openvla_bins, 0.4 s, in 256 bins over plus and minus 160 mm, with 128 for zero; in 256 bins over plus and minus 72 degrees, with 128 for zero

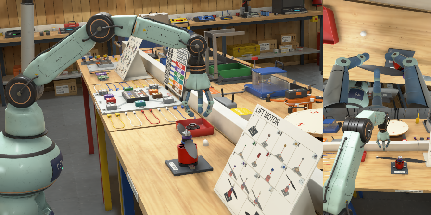R 140 17 1935, 5 97 24, -18 25 -95, 42, tips 0 -29 147, 25 15 147, -25 15 147. Base. Camera 662, -6 -97 -25

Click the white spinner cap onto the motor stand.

148 161 183 127 101 121 76 128 128 128 128 128 128 128 128 128 128 128 128
